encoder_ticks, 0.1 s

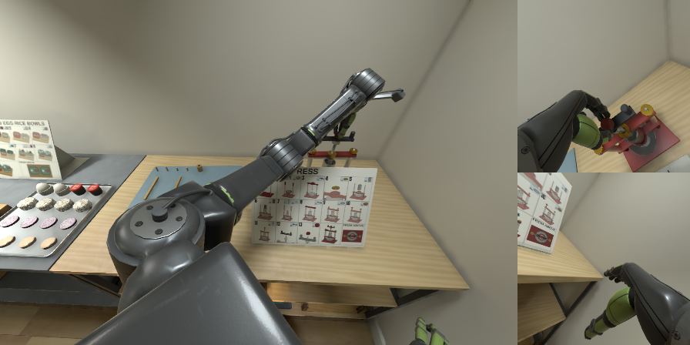R joints 26 47 -90 129 -47 -86 96, 368 -134 71, 58 0 -81, 81 -2 58, 96, tips 15 -12 123, 21 106 124, 4 106 125, -13 107 122, -28 104 102. L joints 74 17 -24 55 4 -98 45, 680 330 312, 0 -1 -100, -70 -71 0, 20, tips 15 -29 125, 24 -64 126, 7 -65 126, -10 -40 66, -21 -39 59. Torso joints 452. Base. Head 51 43. Camera 75 65 647, 46 57 -68, 78 -63 0
2347,2577,1021,3518,1514,1072,3141,96,15,-12,123,21,106,124,4,106,125,-13,107,122,-28,104,102,2893,2241,1771,2674,2094,928,2562,20,15,-29,125,24,-64,126,7,-65,126,-10,-40,66,-21,-39,59,452,0,0,2048,2632,2532

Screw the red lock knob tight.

2346,2576,1020,3519,1513,1071,3140,96,15,-12,123,21,106,124,4,106,125,-13,107,122,-28,104,102,2920,2209,1758,2613,2031,898,2660,5,16,-36,123,24,-62,125,7,-63,124,-10,-40,65,-21,-39,58,452,0,0,2048,2630,2531
